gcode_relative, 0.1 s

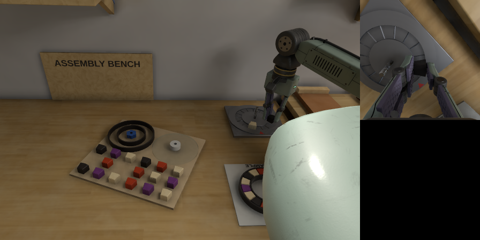R 776 -92 58, 0 0 -100, -71 -70 0, 21. Base. Camera 44 261 543, 82 -5 -57, -4 -100 3

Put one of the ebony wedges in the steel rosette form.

G91 G1 X0.2 Y0.2 Z-1.1 A0.0 B0.0 C0.0 S15.9
